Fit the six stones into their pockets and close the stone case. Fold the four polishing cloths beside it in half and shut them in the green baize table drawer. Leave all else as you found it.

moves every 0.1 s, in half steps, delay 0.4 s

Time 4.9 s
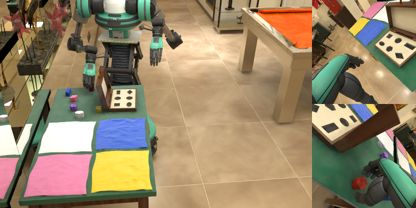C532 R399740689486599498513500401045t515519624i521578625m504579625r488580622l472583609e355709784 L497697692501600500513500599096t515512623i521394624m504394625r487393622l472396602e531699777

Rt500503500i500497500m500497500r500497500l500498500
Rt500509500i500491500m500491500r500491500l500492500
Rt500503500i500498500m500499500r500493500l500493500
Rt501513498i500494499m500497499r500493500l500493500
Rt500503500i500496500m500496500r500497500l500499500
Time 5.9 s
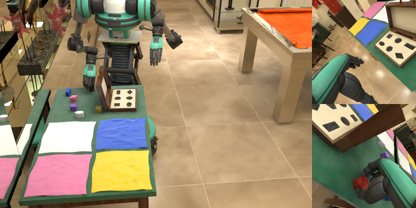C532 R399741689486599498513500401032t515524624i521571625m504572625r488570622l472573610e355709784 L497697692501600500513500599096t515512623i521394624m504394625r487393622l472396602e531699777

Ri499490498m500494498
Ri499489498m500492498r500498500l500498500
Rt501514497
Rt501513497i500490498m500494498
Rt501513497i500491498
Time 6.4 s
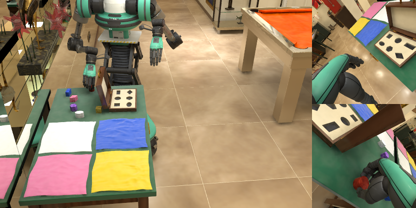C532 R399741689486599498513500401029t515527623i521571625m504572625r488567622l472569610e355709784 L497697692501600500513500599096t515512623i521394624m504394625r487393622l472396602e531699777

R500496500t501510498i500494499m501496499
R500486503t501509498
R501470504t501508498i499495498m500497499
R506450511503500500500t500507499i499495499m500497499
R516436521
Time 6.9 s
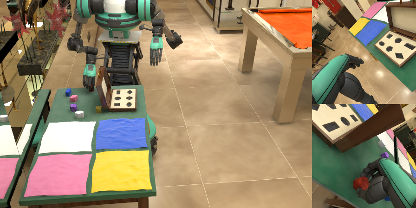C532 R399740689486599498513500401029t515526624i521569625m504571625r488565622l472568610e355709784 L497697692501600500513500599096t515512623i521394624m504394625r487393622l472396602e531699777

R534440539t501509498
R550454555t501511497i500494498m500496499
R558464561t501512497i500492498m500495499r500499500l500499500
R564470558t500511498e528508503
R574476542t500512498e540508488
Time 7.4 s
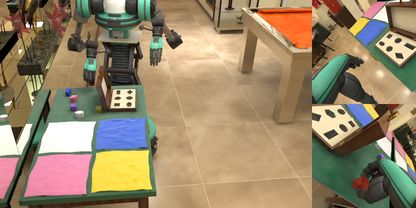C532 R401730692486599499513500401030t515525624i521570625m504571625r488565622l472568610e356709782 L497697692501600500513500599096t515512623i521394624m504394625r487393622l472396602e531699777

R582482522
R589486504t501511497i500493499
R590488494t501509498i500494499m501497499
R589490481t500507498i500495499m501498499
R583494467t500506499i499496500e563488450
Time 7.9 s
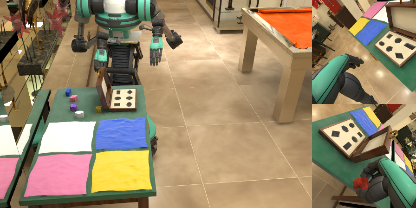C532 R420721706486599498513500401029t515526625i521569625m504570625r488565622l472567610e366711781 L497697692501600500513500599096t515512623i521394624m504394625r487393622l472396602e531699777

R575498450t500505499m500497499e538476428
R562500435t500506499i499496499e515464408
R546502422t500506499e499454401
R535504416500500497500t500505499i500497499m500499500e492448402
R519504412t500504499m500498500e484442411
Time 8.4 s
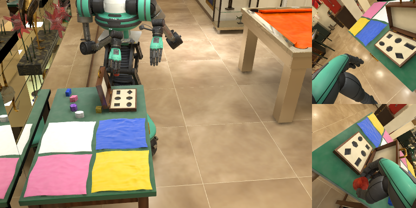C532 R440720701485599499513501401030t515525624i521570626m504571625r488565622l472567610e381710773 L497697692501600500513500599096t515512623i521394624m504394625r487393622l472396602e531699777

R505506409t500506499e480438418
R497506407m500497499e478434425
R492510408499498499500i500496499e481432434
R484520411e484438448
R478530422e488450463
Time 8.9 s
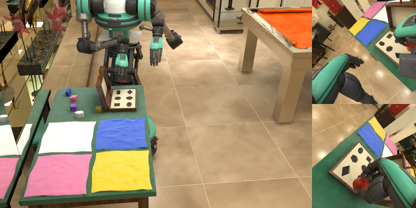C532 R449721678485599499513501401031t515524624i521569625m504571626r488565622l472567610e382695744 L497697692501600500513500599096t515512623i521394624m504394625r487393622l472396602e531699777

R478540445i500497500e491468477
R483540466e496486490
R489534483e497496497
R496522493t501505499m500499500e499498499
Rt500504499i499497499e497498497
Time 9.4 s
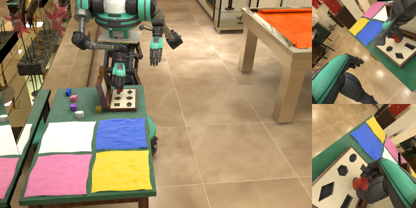C532 R446727658485599499513501401030t515525625i521569625m504570625r488565622l472567610e379681732 L497697692501600500513500599096t515512623i521394624m504394625r487393622l472396602e531699777

Rt500503499i500498499
hold
Rt500504499m500498499
Rt501509499i499496499m500497499
Rt501512498i499494499m500496499
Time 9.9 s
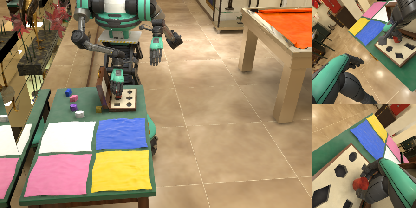C532 R445733655486599499513501401031t515524624i521569626m504571626r488565622l472567610e379680731 L497697692501600500513500599096t515512623i521394624m504394625r487393622l472396602e531699776

R499502499499500501500t501513497i499493499
R494504497496500504500t501511498m501495499l501499500
R494504497496500507500t500507498i500494499m501497499
R494506497496500507500t500505499i500495499m501498499
R497506497t500504499i500496499e500490494
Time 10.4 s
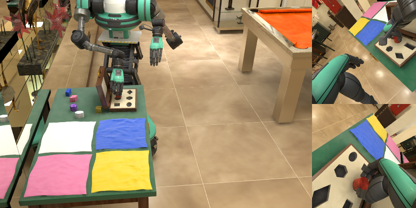C532 R444732655486599499513500401029t515526624i521570625m504571625r488565622l472567610e379680731 L497697692501600500513500599096t515512623i521394624m504394625r487393622l472396602e531699776

R499508501t500504499i500497499e496488493
R500508500m500497499e497490494
R500510500t500507499
R500508500t501509498i499495499
R499508501t501511498i499494499m500496499
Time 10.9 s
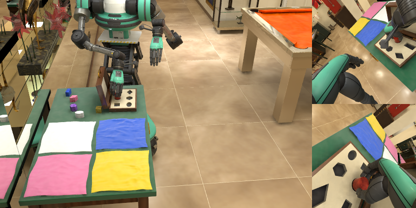C532 R443734654481598495513498401030t515524624i521569625m504571625r488565622l473566610e379679730 L497697692501600500513500599096t515512623i521394624m504394625r487393622l472396602e531699776

R500508503
R500508500t500509498e501496499
R500508500i500495499e501492496
R500504500t500507499m500497500
Rt501507499i500496499
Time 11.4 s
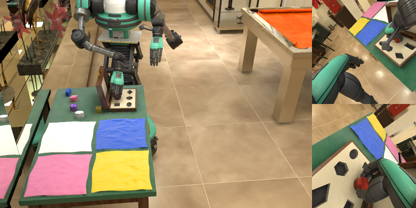C532 R443737654481598496513498401030t515525624i521569625m504570625r488565622l473566610e379679731 L497697692501600500513500599096t515512623i521394624m504394625r487393622l472396602e531699776

Rt502506499
R500500500t502505499m500498499
hold
hold
Rt501506499
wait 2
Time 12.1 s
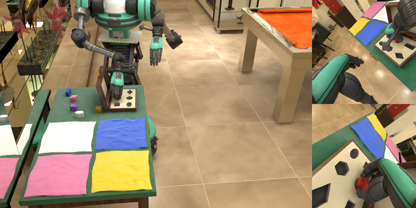C532 R443738654481598496513498401030t515525624i521569625m504571625r488565622l473566610e379678730 L497697692501600500513500599096t515512623i521394624m504394625r487393622l472396602e531699777

Rt501503500i500498500m500499500
Rt500501500i500499500m500499500
Rt500499500i500501500m500501500r500501500l500501500
Rt500498500i500502500m500502500r500502500l500502500
Rt500498500i500502500m500503500r500503500l500503500
Rt500497500i500503500m500503500r500503500l500504500
Rt500493500i500506500m500505500r500510500l500510500
Rr500510500l500511500
Rt501496500r500508500
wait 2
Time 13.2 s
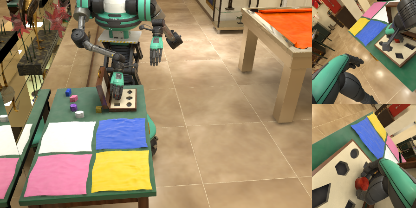C532 R443738654481598496513498401040t514520625i521574626m503575626r488570622l473572610e379678730 L497697692501600500513500599096t515512623i521394624m504394625r487393622l472396602e531699777

hold
R501494501
R501482501
R504464507t500499500i500501500r500501500l500501500
R507448518
R509444537i500502500m501501500r500502500l500502500
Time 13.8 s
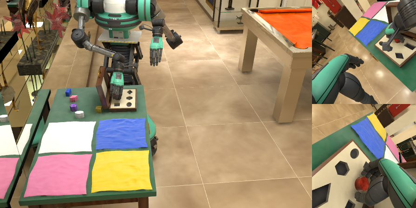C532 R443737654481598496513498401046t515516625i521577626m503578626r488578622l473580610e379678730 L497697692501600500513500599096t515512623i521394624m504394625r487393622l472396602e531699777

R510454558t500499500i500501500
R513466575t500499500i500501500m500502500
R513474583e477508506
R513478586500502500500t500498500i500501500r500501500l500501500e483506506
R512478588i500501500
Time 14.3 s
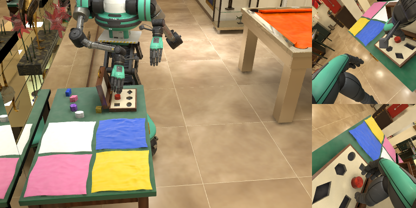C532 R445727660481598495513498401048t515515625i521579626m504578626r488579622l473581610e377676729 L497697692501600500513500599096t515512623i521394624m504394625r487393622l472396602e531699777

R503482588501504501500t500498500i500502500m500501500r500502500l500502500
R489486585503510500500
R475490582503518500500t500498500i500502500m500502500r500502500l500502500
R464494579504522499500
R452498574504522499500t500498500i500502500m500502500r500502500l500502500e468518519
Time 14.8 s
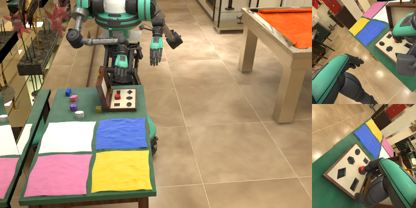C532 R448720684481598495512497401052t515513625i521580626m504580626r488581622l473583610e371679732 L497697692501600500513500599096t515512623i521394624m504394625r487393622l472396602e531699777

R440500564503520500500e455514520
R428502550503516500500t500498500i500502500m500502500r500502500l500502500e444510523
R418502532e429502529
R412504517t500498500i500502500m500503500r500502500e418494532
R410504509t500498500e414486536
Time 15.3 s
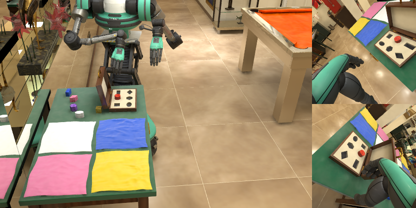C532 R439719702483598499497499400056t515511625i521582626m504582626r488583622l472586610e365684736 L497697692500600500513500599096t515512623i521394624m504394625r487393622l472396602e531699777

R411506499t500498500i500502500r500502500l500501500e417482539
R415506483e422474539
R418508469t500498500i500502500m500501500r500502500l500502499e429470537
R421508461499500501500e437468536
R426508461m500502500
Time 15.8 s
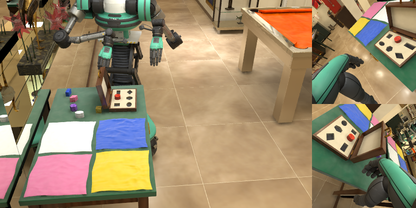C532 R418719708483599501492500400061t515509625i521585626m504585626r488585622l472588610e346684743 L497697692501600500513500599096t515512623i521394624m504394625r487393622l472396602e531699777

R438506466
R455504475
R472502483
R486502492
R494500497
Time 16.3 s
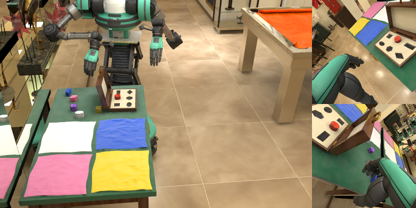C532 R398721700482598501492500400065t515507625i521587626m504587626r488587622l473586610e329677753 L497697692501600500513500599096t515512623i521394624m504394625r487393622l472396602e531699777

hold
hold
R489502492t500499500i500501500r500501500
R479504482
R459508468
R445510456t500499500i500501500l499504499
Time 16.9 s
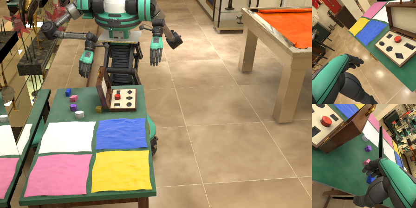C532 R392722697483598501492499400066t515507625i521587626m504588626r488587622l473586610e324674756 L497697692501600500513500599096t515512623i521394624m504394625r487393622l472396602e531699777

R433514448
R430516445500500500500m500501500r500501500l500504499
R429520444
R433526448500500500500e490486507
R445532459e494492503
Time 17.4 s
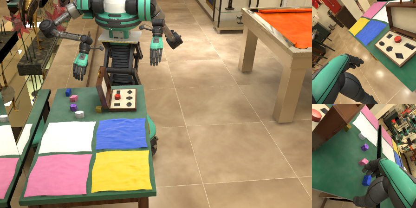C532 R381724688483598501492500400067t515506625i521588626m504588626r488588622l472589609e320671760 L497697692501600500513500599096t515512623i521394624m504394625r487393622l472396602e531699777

R462534471
R477530483
R487518490
R494510497
R499502499
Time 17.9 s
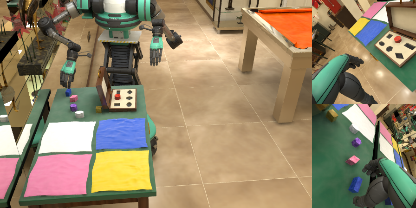C532 R366731676483598502491500400068t515505625i521588626m504588626r488589622l473591609e318669761 L497697692501600500513500599096t515512623i521394624m504394625r487393622l472396602e531699777

hold
hold
hold
R501504501t500499500r500499500
R501510501t500504500i500498500m500499500r500497500l500498500
R500520503t500501500m500498500r500498500
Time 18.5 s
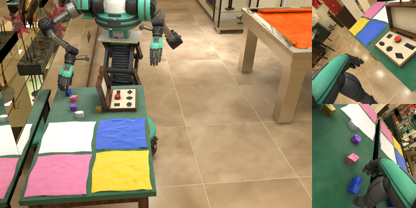C532 R364734675483598501491500400068t515505625i521588626m504588626r488589622l473591609e319669761 L497697692501600500513500599096t515512623i521394624m504394625r487393622l472396602e531699777

R500524503t500502500m500499500r500497500l500498500
R500524503t500508500i500495500m500497499
R499520501500502500500t500500499i499500500m500499500l499502499
R499514501t500505500i500497500m500497500
R500510500t500498500i500501500m500499500l499503499
R500504500i500499500
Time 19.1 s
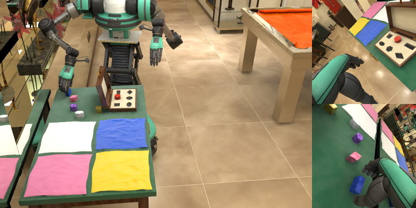C532 R365737675483598501491500400065t515507625i521587626m504587626r488587622l474585610e319671761 L497697692501600500513500599096t515512623i521394624m504394625r487393622l472396602e531699777

hold
Rt500502500i500498500m500497500r500497500l499505499
Rt500509500i500492500m500491500r500492500l499499498
Rt500512500i500488500m500488500r500488500l499495499
Rt500502500i500496500m500496500r500494500l499493499
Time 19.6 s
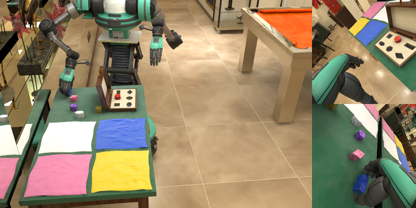C532 R364741675483598502491500400059t515510625i521584626m504584625r488585622l474583611e320672761 L497697692501600500513500599096t515512623i521394624m504394625r487393622l472396602e531699777

Rt500504499i500498499r500495500l500493500
Rt501512498i500496499m500499499
Rt501519496i500492498m500496498l500497500
Rt501517497i500491499m500495499
Rt501517497i500489499m500493499r500498500l500498500
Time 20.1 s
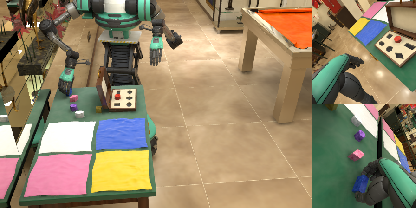C532 R364741675483598502491500400045t515516625i521576626m504576626r488575622l472579609e320672761 L497697692501600500513500599096t515512623i521394624m504394625r487393622l472396602e531699777

hold
Ri499488498m501492499r500498500l500498500
hold
hold
R503486503
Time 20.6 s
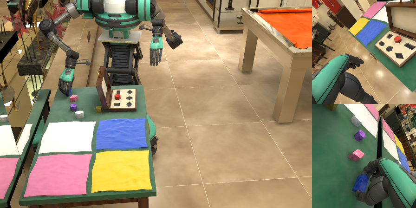C532 R364741675483598502491500400042t515520624i521577626m504577625r488572622l472574610e320672761 L497697692501600500513500599096t515512623i521394624m504394625r487393622l472396602e531699777

R507472507
R516452510
R524438515
R543444528500496500500e496484496
R560460542501494501500e503494492
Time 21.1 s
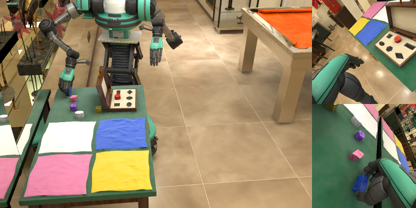C532 R365739676483598502490500400042t515519624i521576625m504576626r488570622l472572609e320672762 L497697692501600500513500599096t515512623i521394624m504394625r487393622l472396602e531699777

R572474549501492501500e508506489
R575484552500492500500e514514486
R575488552500492500500
R575488552500492500500
R577488551500492500500
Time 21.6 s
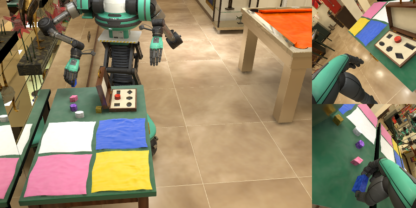C532 R375727683482598501493500400042t515519624i521576625m504576626r488570622l472572609e319669761 L497697692501600500513500599096t515512623i521394624m504394625r487393622l472396602e531698777

R577488551500492500500
R577488551501492501500
R577486551501494501500
R581488541500494500500e555524462
R585488531e565524457
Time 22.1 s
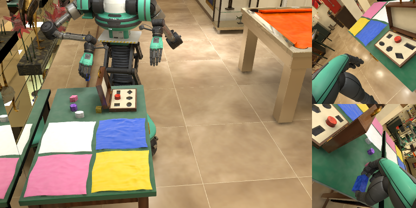C532 R396724697482598499501499400042t515519624i521576625m504576626r488570622l472572609e326675756 L497697692501600500513500599096t515512623i521394624m504394625r487393622l472396602e531699777

R589488515e576524454
R591490505e585522454
R590492497501498499500
R589492490
R583494473
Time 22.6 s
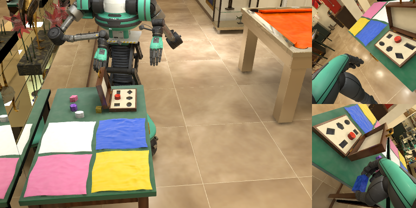C532 R418721706481598498506499400042t515519624i521576625m504576626r488570622l472572609e341682746 L497697692501600500513500599096t515512623i521394624m504394625r487393622l472396602e531699777

R572496453500500500500
R559500435
R546504425e549482476
R526510416e532480479
R505514412e518482484
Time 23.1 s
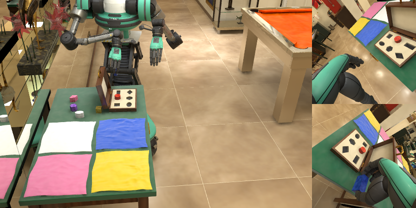C532 R438720703481598498506500400042t515519624i521576625m504576626r488570622l472572609e359685738 L497697692501600500513500599096t515512623i521394624m504394625r487393622l472396602e531699777

R488524415e506490491
R481534422e500494497
R480544446e497502503
R483546469e497508506
R490538487e496510507
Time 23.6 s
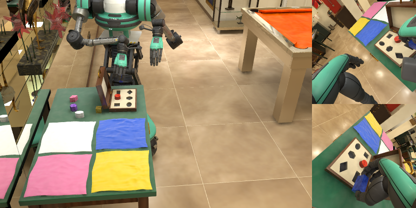C532 R445723680481598499506500400042t515519624i521576625m504576626r488570622l472572609e372681732 L497697692501600500513500599096t515512623i521394624m504394625r487393622l472396602e531699777

R494526494
hold
R497504500
hold
hold
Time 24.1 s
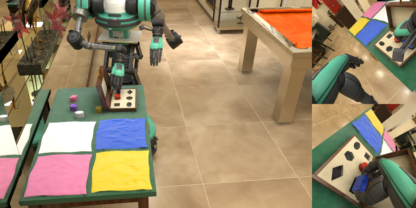C532 R443732672481598499506500400042t515519624i521576625m504576626r488570622l472572609e372682733 L497697692501600500513500599096t515512623i521394624m504394625r487393622l472396602e531699777

hold
R500500500500502506500
R501502501500502508500
R503506500500502508500
R500508500500502506500
R500508500i500490499m499493498
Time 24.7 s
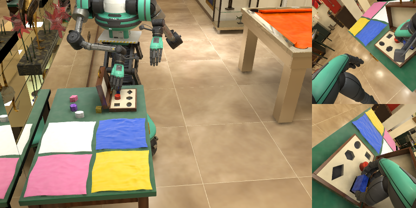C532 R442733672481598498506500400042t515519624i521576625m504576626r488570622l472572609e371682733 L497697692501600500513500599096t515512623i521394624m504394625r487393622l472396602e531699777

R499508501
R500508500
R500508500
R500508500
R499510501
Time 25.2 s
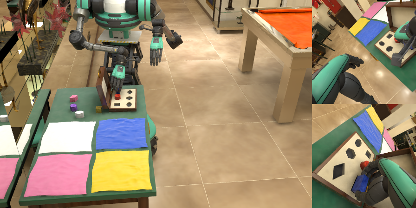C532 R442735672476597499504500400042t515519624i521576626m503576626r488570622l472572609e374682733 L497697692501600500513500599096t515512623i521394624m504394625r487393622l472396602e531699777

R499508501
R500508500
R500504500
hold
R500500500
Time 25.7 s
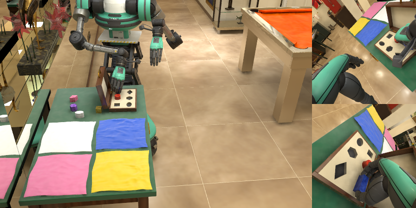C532 R442738672476597499505500400042t515519624i521576626m503576625r488570622l472572609e375683733 L497697692501600500513500599096t515512623i521394624m504394625r487393622l472396602e531699777

hold
hold
hold
hold
hold
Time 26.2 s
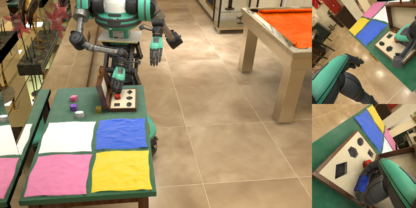C532 R442738672476597499504500400042t515519624i521576626m503576625r488570622l472572609e375683734 L497697692501600500513500599096t515512623i521394624m504394625r487393622l472396602e531699777

Rt500510498i500494499m501496499
Rt500501500i500499500m500499500
Rt500499500i500501500m500501500r500501500l500501500
Rt500499500i500502500m500502500r500502500l500502500
Rt500499500i500502500m500502500r500503500l500503500
Rt500498500i500503500m500503500r500503500l500504500
Rt500495500i500504500m500503500r500509500l500508500
Rt500496500i500502500l500507500
Rt500498500m501501500l500505500
